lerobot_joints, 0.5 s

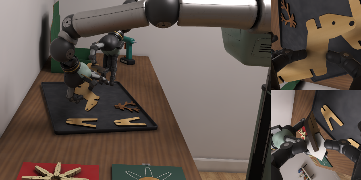R joints 98 48 -113 112 -22 -5 -75, 600 -48 176, 42 64 -64, -53 -41 -75, 27, tips 0 -24 129, 23 78 145, 0 21 131, -23 86 142. L joints 92 7 -124 41 -58 65 -5, 628 42 106, -33 -54 -77, 66 45 -60, 29, tips 0 26 130, 23 -79 145, 0 -22 131, -23 -79 145. Torso joints 727. Base. Camera 598 1364 554, -10 -95 -30, -99 8 8
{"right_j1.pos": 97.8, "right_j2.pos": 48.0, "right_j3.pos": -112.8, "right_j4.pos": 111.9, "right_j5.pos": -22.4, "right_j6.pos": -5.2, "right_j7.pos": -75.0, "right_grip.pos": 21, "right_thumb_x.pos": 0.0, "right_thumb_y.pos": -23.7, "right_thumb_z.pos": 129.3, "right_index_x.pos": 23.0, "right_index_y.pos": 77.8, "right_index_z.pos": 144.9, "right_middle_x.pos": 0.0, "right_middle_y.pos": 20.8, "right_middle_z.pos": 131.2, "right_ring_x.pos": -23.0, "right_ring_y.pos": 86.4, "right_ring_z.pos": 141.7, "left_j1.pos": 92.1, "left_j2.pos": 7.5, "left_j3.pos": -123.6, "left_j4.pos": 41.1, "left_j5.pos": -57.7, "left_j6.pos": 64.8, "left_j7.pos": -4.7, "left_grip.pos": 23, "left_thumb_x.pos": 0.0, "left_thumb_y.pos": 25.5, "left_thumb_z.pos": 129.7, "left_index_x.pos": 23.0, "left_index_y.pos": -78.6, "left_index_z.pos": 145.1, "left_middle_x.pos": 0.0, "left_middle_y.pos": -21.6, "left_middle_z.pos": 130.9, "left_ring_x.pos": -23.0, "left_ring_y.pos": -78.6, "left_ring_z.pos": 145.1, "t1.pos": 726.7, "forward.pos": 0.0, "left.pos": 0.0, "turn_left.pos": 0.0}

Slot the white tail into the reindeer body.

{"right_j1.pos": 101.5, "right_j2.pos": 52.7, "right_j3.pos": -111.5, "right_j4.pos": 116.2, "right_j5.pos": -27.1, "right_j6.pos": -2.9, "right_j7.pos": -70.9, "right_grip.pos": 31, "right_thumb_x.pos": 0.0, "right_thumb_y.pos": -29.9, "right_thumb_z.pos": 129.2, "right_index_x.pos": 23.0, "right_index_y.pos": 91.3, "right_index_z.pos": 137.0, "right_middle_x.pos": 0.0, "right_middle_y.pos": 27.6, "right_middle_z.pos": 130.9, "right_ring_x.pos": -23.0, "right_ring_y.pos": 97.9, "right_ring_z.pos": 133.2, "left_j1.pos": 92.1, "left_j2.pos": 7.6, "left_j3.pos": -123.5, "left_j4.pos": 41.3, "left_j5.pos": -57.8, "left_j6.pos": 64.7, "left_j7.pos": -4.8, "left_grip.pos": 12, "left_thumb_x.pos": 0.0, "left_thumb_y.pos": 14.4, "left_thumb_z.pos": 124.4, "left_index_x.pos": 23.0, "left_index_y.pos": -78.5, "left_index_z.pos": 145.2, "left_middle_x.pos": 0.0, "left_middle_y.pos": -3.9, "left_middle_z.pos": 121.8, "left_ring_x.pos": -23.0, "left_ring_y.pos": -78.5, "left_ring_z.pos": 145.2, "t1.pos": 726.8, "forward.pos": 0.0, "left.pos": -0.2, "turn_left.pos": 0.0}
